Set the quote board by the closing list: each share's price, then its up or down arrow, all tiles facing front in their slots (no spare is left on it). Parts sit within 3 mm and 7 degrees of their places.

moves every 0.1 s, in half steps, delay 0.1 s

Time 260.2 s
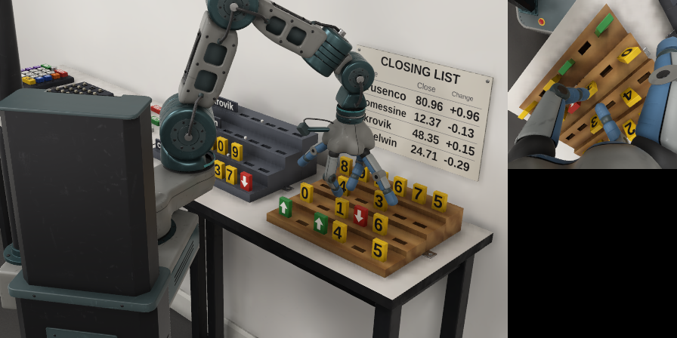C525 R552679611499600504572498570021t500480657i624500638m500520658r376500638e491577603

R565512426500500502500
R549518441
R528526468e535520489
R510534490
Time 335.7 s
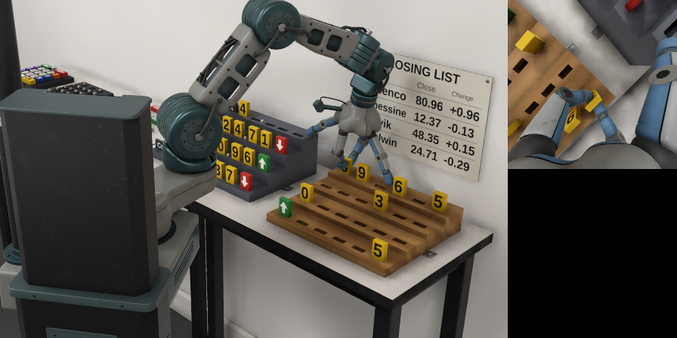C525 R557682656486598515572500570008t500486658i624500638m500513659r376500638e509589616

R498470502
R495450505
R488434513
R470430533
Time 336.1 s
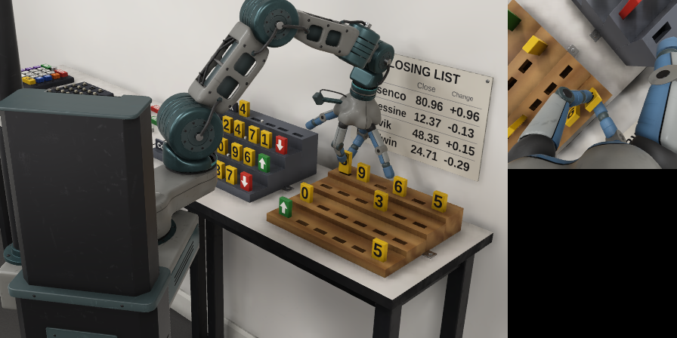C525 R556676656486598515572500570008t500486658i624500638m500513659r376500638e507587616

R447436553
R431456571
R424474578
R422486581
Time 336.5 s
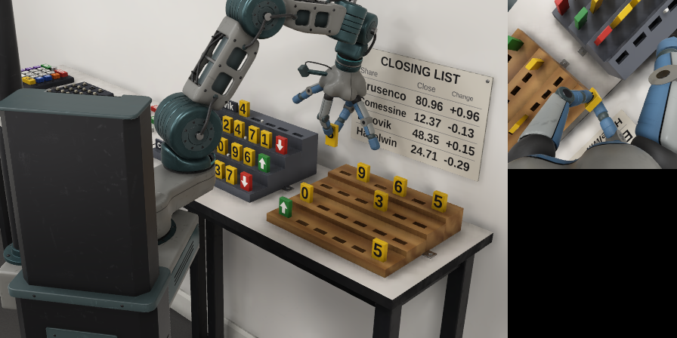C525 R546663667486598515572500570008t500486658i624500638m500513659r376500638e500584618

R420490581
R420492581
R422494581
R422494581
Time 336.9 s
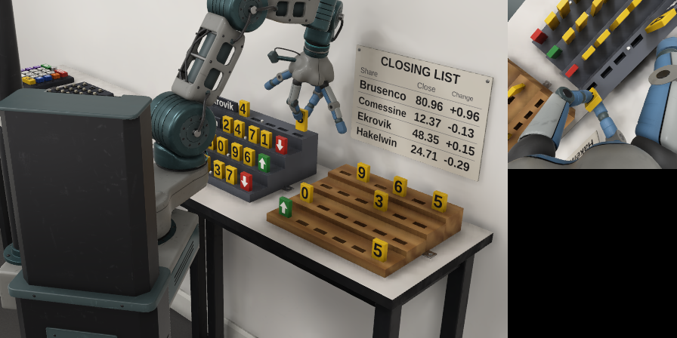C525 R529660684486598514572500569008t500486658i624500638m500513659r376500638e491583625

R422492579
R425494576
R431498571
R444502556
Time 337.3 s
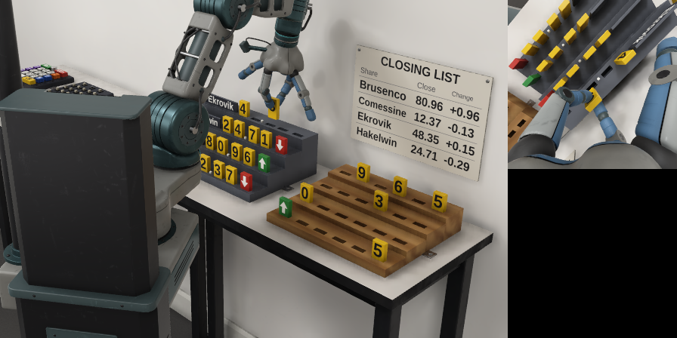C525 R513659701486598514572500569008t500486658i624500638m500513659r376500638e484584634

R461508540
R480514522
R493520507
R498514500
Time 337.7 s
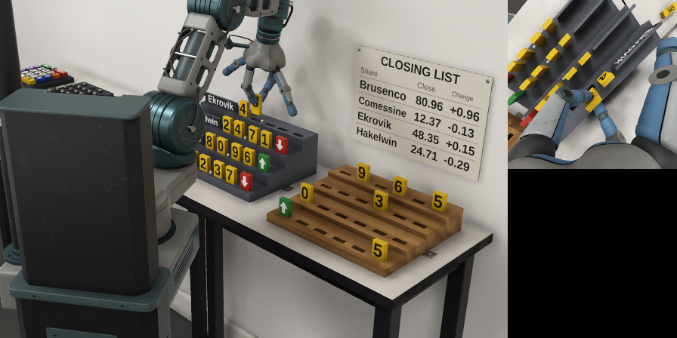C525 R504661710486598514572500570008t500486658i624500638m500513659r376500638e481586639

hold
R502500500502500500500
hold
hold
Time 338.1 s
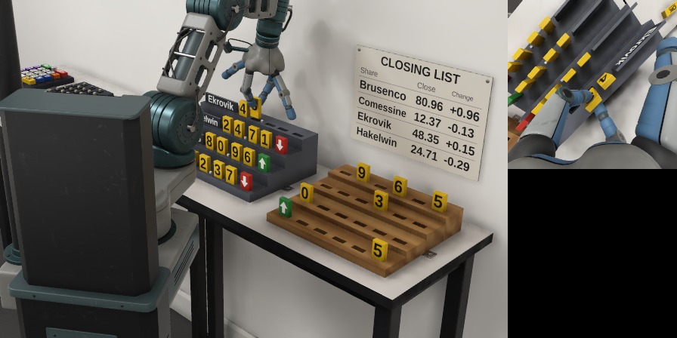C525 R503662710486598515572500570008t500486658i624500638m500513659r376500638e480586639

R500504500
R500510500
R500514500
R502516500
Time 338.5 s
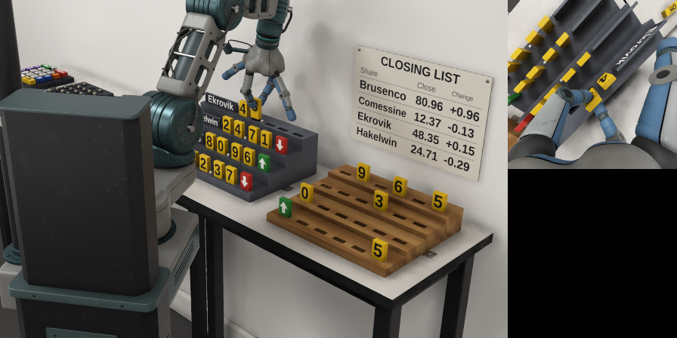C525 R503663710486598515572500570008t500486658i624500638m500513659r376500638e480586639

R500518500
R500518500
R500512500
hold
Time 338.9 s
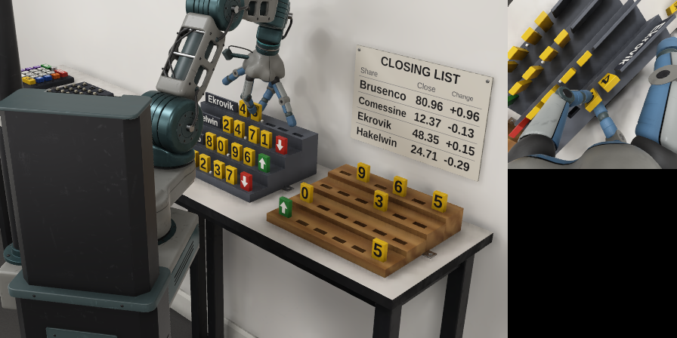C525 R504667710486598515572500570008t500486658i624500638m500513659r376500638e480586640

hold
Rt500500499m500499499
R500502500t500500499
Rt500499500m500501500
Rt500498500m500503500
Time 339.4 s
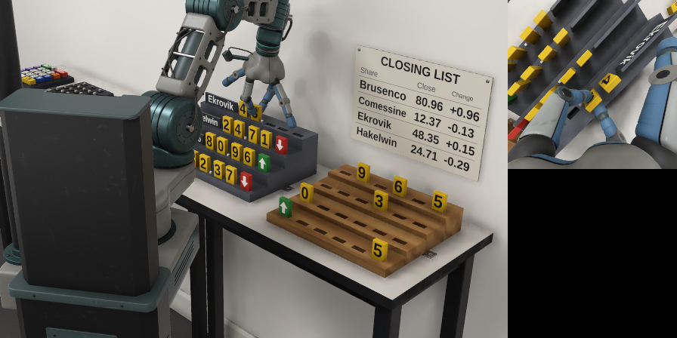C525 R504668710486598515572500570009t500485658i624500638m500514659r376500638e480587640

Rt500495500m500505500
Rt500492500m500508499
Rt500496500m500505499
hold
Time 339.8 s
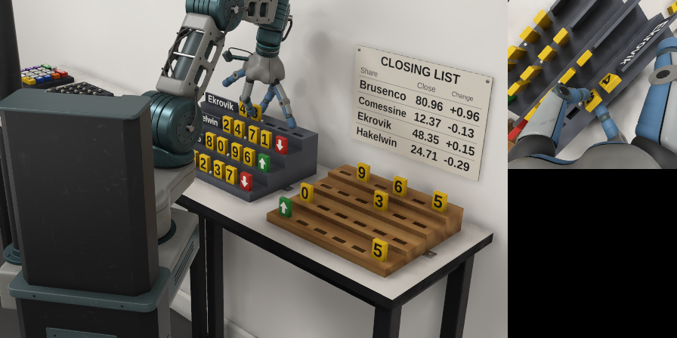C525 R504668710486598515572500570018t500481658i624500638m500518659r376500638e480587640

R500498500m500500499
R500486500
R502470498
R509458486498500500500
